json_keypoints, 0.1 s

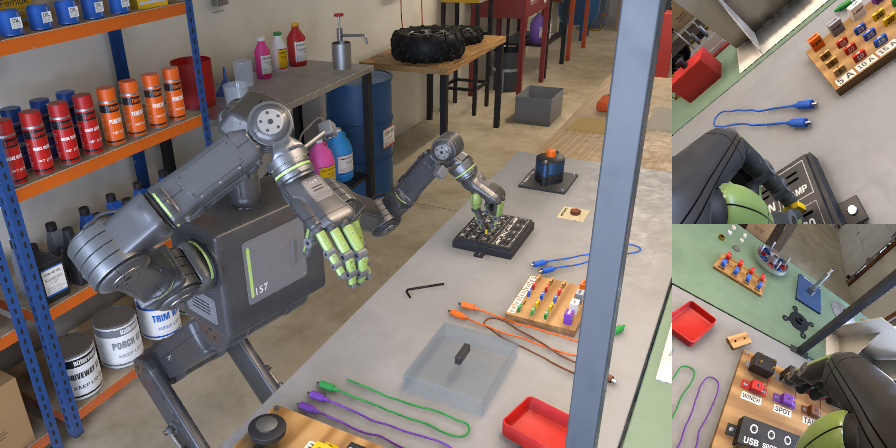R 420 -142 1185, 0 0 -100, 100 0 0, 96, tips 15 -12 123, 21 106 124, 4 106 125, -13 107 122, -28 104 102. L 258 550 925, 5 1 -100, -96 -27 -5, 0, tips 15 -39 124, 16 -55 126, 6 -45 63, -10 -43 56, -22 -42 51. Base. Camera 1055 -758 1676, -64 63 -44, 72 69 -5
{"right": {"points": [419.5, -141.7, 1305.2, 361.5, -141.9, 1185.2, 477.5, -142.0, 1185.2], "thumb": [14.9, -12.0, 123.1], "index": [21.1, 105.6, 124.2], "middle": [3.9, 106.3, 125.3], "ring": [-12.5, 106.7, 121.6], "little": [-28.1, 104.3, 102.2]}, "left": {"points": [252.3, 548.0, 1044.8, 248.3, 547.0, 924.5, 267.5, 552.4, 925.4], "thumb": [15.2, -39.4, 124.3], "index": [16.3, -54.6, 125.9], "middle": [6.4, -45.1, 62.6], "ring": [-9.9, -43.0, 55.8], "little": [-21.8, -41.6, 50.8]}, "base": [0.0, 0.0, 0.000]}

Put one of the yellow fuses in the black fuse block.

{"right": {"points": [419.8, -141.9, 1304.8, 361.7, -142.0, 1184.9, 477.7, -142.1, 1184.7]}, "left": {"points": [253.8, 547.6, 1043.2, 249.4, 546.9, 922.9, 268.6, 552.3, 923.8], "thumb": [16.0, -49.5, 121.0], "index": [17.3, -44.2, 122.6], "middle": [6.3, -44.6, 62.8], "ring": [-10.0, -43.2, 55.6], "little": [-21.4, -41.6, 50.7]}, "base": [0.1, 0.0, 0.000]}
